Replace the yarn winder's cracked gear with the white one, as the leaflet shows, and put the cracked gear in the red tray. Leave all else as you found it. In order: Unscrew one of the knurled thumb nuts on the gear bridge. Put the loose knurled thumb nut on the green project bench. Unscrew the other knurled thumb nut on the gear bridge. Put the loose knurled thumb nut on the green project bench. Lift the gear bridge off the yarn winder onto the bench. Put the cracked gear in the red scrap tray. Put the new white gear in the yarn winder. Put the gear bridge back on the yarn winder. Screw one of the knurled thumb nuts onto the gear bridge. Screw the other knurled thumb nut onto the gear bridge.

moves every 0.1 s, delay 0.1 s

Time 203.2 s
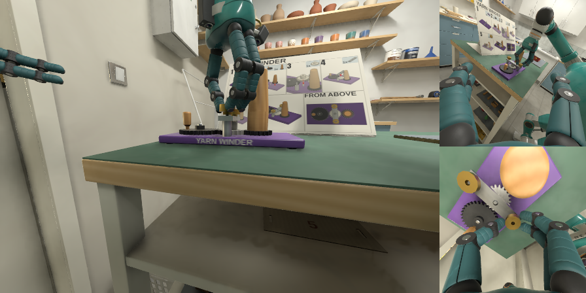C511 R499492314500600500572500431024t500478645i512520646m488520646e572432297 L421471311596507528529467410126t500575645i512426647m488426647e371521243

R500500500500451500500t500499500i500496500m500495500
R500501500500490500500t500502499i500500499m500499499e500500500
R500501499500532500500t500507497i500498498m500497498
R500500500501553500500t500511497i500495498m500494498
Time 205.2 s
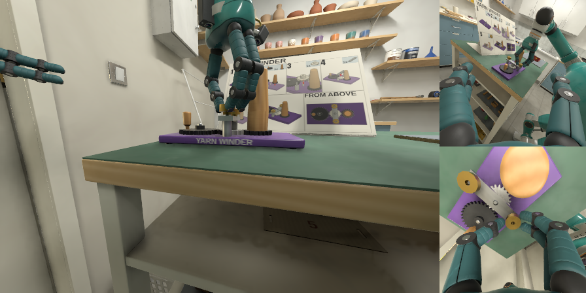C511 R499493314500600500572500431025t500478645i512520646m488521646e572433297 L421471311596506528529467410126t500575645i512426647m488426647e371521243

R500500500499447500500t500499500i500496500m500495500
R500501499500466500500t500501499i500500499m500500499e500504502
R500501499t500506498i500498499m500497499
Rt500509498i500497499m500497499
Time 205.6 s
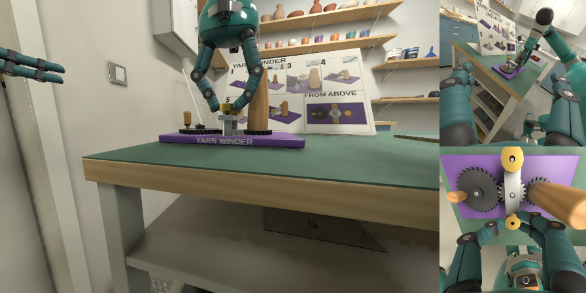C511 R499493314500600500599500483022t500478645i512517646m488517646e572436299 L421471311596506528529467410126t500575645i512426647m488426647e371521243

Rt500506498i500498499m500498499
R501500500500504500500t500507498i500497499m500497499
R501500500500523500500i500496498m500495498
R501500500500544500500t500509497i500495498
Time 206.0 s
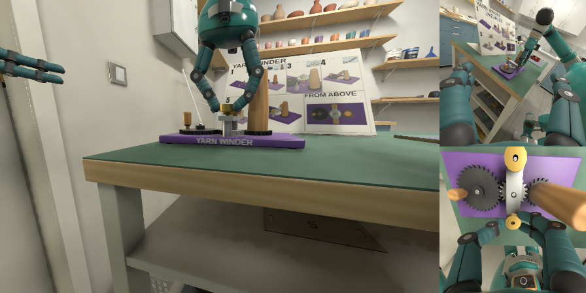C511 R499493314500600500598500478019t500480645i512516646m488517646e572435298 L421471311596506528529467410126t500575645i512426647m488426647e371521243

R501500500501554500500m500494498
R501500500501557500500t500510497e498485493
R500499500500557500500i500495499
R500499500500557500500
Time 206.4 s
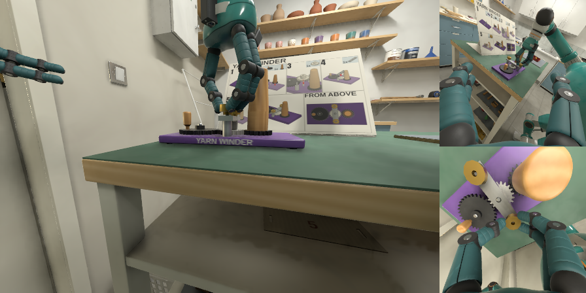C511 R499493314500600500562500422018t500481645i512516645m488517646e572431297 L421471311596506528529467410126t500575645i512426647m488426647e371521243

R500500500501557500500m500493498
R500500500501556500500t500507498i500495499m500495499e497485492
R500499500501556500500t500502499i500498499m500498499
R500499500500548500500t500499500i500501500m500501500
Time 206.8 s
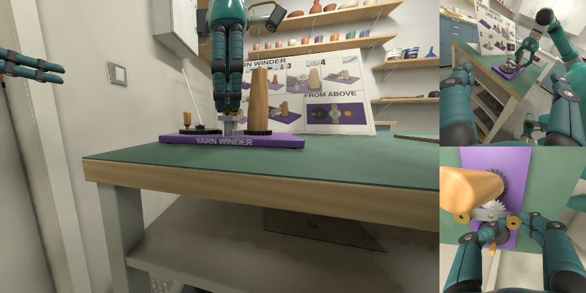C511 R499493314500600500482500402018t500481645i512516646m488517646e570426294 L421471311596506528529467410126t500575645i512426647m488426647e371521243

R500500500500510500500t500498500i500502500m500502500
R500500500500468500500t500498500
R500500500499448500500
R500500500499444500500i500501500e503512506
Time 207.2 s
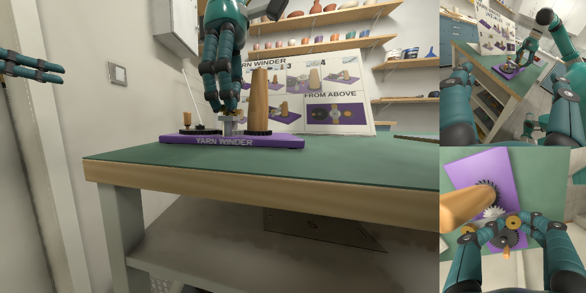C511 R499493314500600500476500403023t500478645i512518646m488519646e571427294 L421471311596506528529467410126t500575645i512426647m488426647e371521243

R500500500500444500500i500502500m500501500
R500500500500444500500i500503500
R500500500499443500500m500502500
R500501500499443500500t500504500i500496500m500497500e501512506
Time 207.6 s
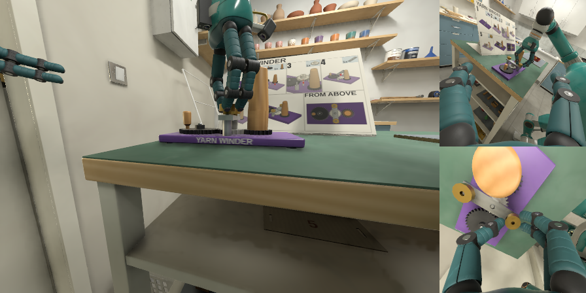C511 R499492314500600500547500412025t500478645i512520646m488520646e572430296 L421471311596506528529467410126t500575645i512426647m488426647e371521243

R500500500499444500500i500496500m500496500
R499500500500452500500t500499500
R500501499500491500500t500502499i500501500m500501500
R500500499500532500500t500506498i500498499m500498499e499491496
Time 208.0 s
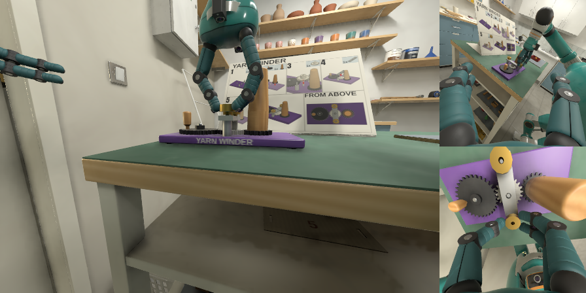C511 R499493314500600500596500472021t500479646i512517646m488518646e572436299 L421471311596506528529467410126t500575645i512426647m488426647e371521243

R500500500501552500500t500510497i500495498m500495498
R501500501501556500500t500512496i500493498m500493498
R501500500500557500500t500510496e497485493
R501499500500557500500t500510496i500493498
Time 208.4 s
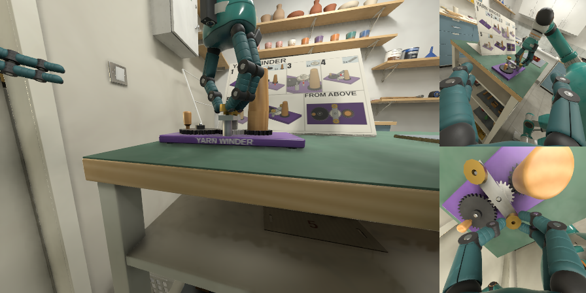C511 R499493314500600500562500422019t500481645i512517646m488517646e572432297 L421471311596506528528467410126t500575645i512426647m488426647e371521243

R501499500501557500500
R501500500501556500500t500508498i500495499m500495499
R501499500501557500500t500502499i500498499m500498499
R501499500500549500500t500499500i500501500m500501500
